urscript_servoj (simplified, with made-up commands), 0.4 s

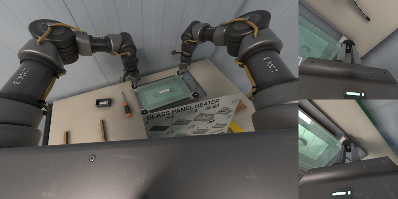R joints 95 16 -127 56 -61 23 -119, 659 -275 902, 0 0 -100, 95 -30 0, 17. L joints 92 6 -111 79 -70 6 117, 555 72 903, 0 0 -100, 74 68 0, 17. Torso joints 775. Base. Camera 116 -4 1454, 49 -3 -87, -6 -100 0
right: servoj([1.6529, 0.2848, -2.2206, 0.9751, -1.0724, 0.4018, -2.0704])
right: rq_move(216)
left: servoj([1.6101, 0.0989, -1.9377, 1.3823, -1.2200, 0.1048, 2.0364])
left: rq_move(215)
set_torso([0.775])
set_base([0.000, 0.000, 0.0000])

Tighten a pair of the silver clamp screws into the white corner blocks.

right: servoj([1.6802, 0.2707, -2.3139, 1.0037, -0.9892, 0.4526, -2.6306])
left: servoj([1.5898, 0.1022, -1.9039, 1.3649, -1.2485, 0.0912, 2.6423])
set_torso([0.776])
